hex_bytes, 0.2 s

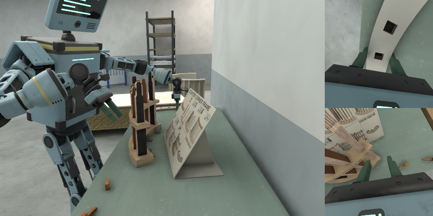R -181 245 763, 63 77 -12, -18 0 -98, 44. L 108 459 1610, -1 100 1, -8 1 -100, 56. Base. Camera 471, -1 27 96, 100 2 0

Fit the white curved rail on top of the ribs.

8008008008008008009A08038037DA80080080094C800800800
